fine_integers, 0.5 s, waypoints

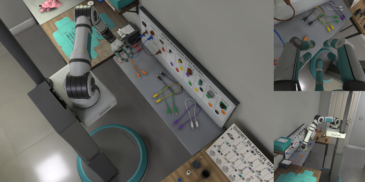R 486 226 193, 17 -74 -65, -97 -1 -23, 44, tips 0 -30 147, 28 -9 147, 18 24 147, -18 25 147, -28 -9 147. Base. Camera -69 -649 1692, 25 38 -89, 75 -66 -7
48566,22610,19256,17071,-18731,10064,4437,0,-3006,14679,2832,-910,14677,1777,2430,14678,-1791,2456,14664,-2829,-937,14675,0,0,0

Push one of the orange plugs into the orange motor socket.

47393,21714,8570,16269,-19312,9663,4403,0,-3002,14716,2846,-897,14717,1787,2416,14674,-1713,2434,14713,-2830,-931,14709,5,-3,-1
